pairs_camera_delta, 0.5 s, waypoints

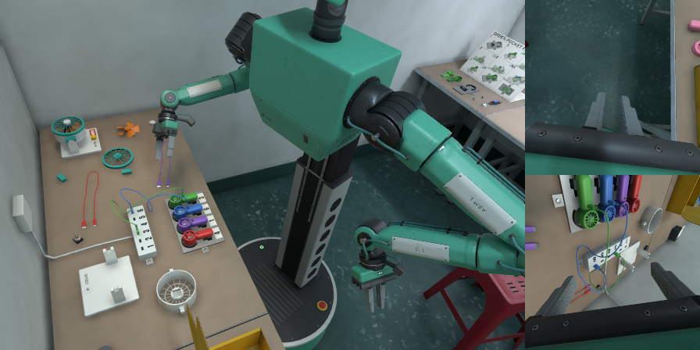R -364 -73 1378, -8 99 -12, 57 -5 -82, 110. L 309 356 1025, 12 97 22, -93 19 -32, 22. Base. Camera 1126, 9 -72 -69

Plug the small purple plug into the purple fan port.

R: position x=-7 y=-6 z=+46 rotation rx=+11.0 ry=-35.6 rz=-0.9 | L: position x=+0 y=+0 z=+0 | base forward=+0 left=+0 turn_left=+0.0
